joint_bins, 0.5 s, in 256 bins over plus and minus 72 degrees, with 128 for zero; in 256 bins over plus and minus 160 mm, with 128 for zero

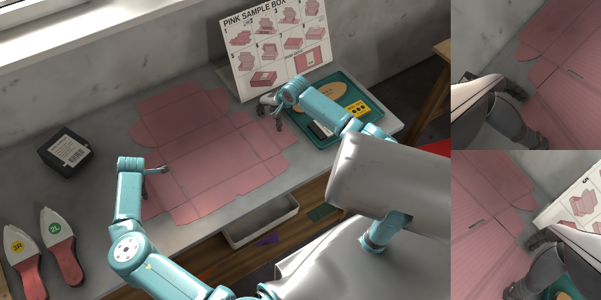R joints 60 17 -36 48 33 -62 10, 664 -248 802, -14 -1 -99, 99 7 -14, 85, tips 15 -3 124, 21 97 125, 4 97 125. L joints 73 26 -77 50 59 -50 26, 663 241 802, -14 1 -99, -99 6 14, 85, tips 15 3 125, 21 -97 126, 4 -97 125. Torso joints 294. Base. Camera -29 344 1931, 49 -29 -82, -51 -86 0

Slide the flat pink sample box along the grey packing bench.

110 141 130 166 125 116 142 227 128 128 128 128 128 128 128 128 128 122 146 127 165 115 121 150 227 128 128 128 128 128 128 128 128 128 128 128 128 128
